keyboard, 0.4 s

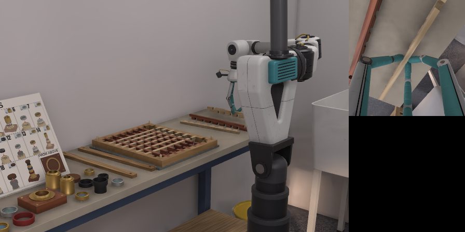R 285 645 2460, 0 100 0, 66 0 75, 7, tips 0 -14 199, 5 6 198, -5 6 198. Base. Camera 689, 0 26 97, 100 0 0

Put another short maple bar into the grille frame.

> d1 r23 x7
